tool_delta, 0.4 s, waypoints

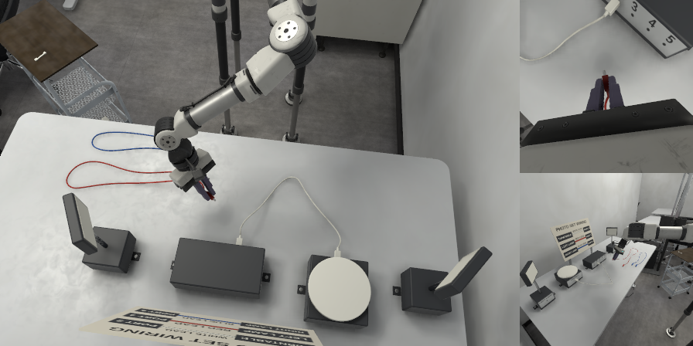R -129 1007 445, 36 88 -32, -67 0 -75, 10. Base. Camera 1089, 1 89 45, 100 -1 0

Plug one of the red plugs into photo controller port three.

R535497520476500544490
